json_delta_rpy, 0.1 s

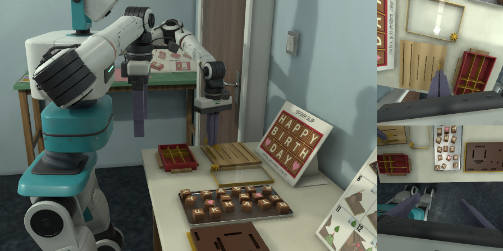R 260 -260 245, 0 0 -100, 0 -100 0, 128. L 485 65 63, 0 0 -100, -87 -49 0, 1. Base. Camera 335 -1200 562, 5 94 -33, 100 -5 2

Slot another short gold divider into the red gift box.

{"left": {"position": {"x": -16.6, "y": -4.5, "z": -0.1}, "rotation": {"roll": 0.3, "pitch": 0.1, "yaw": 9.1}, "grip": 0.02}}
